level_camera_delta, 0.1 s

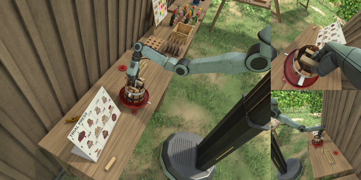R 76 935 914, 15 99 8, -50 15 -86, 8, tips 20 37 148, 22 73 150, 8 54 76, -13 52 67. Base. Camera 1158, 6 75 65, 100 -8 0

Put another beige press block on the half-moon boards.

R500515500500500500492t502512497i502486496m500500501r500500500 B500500500
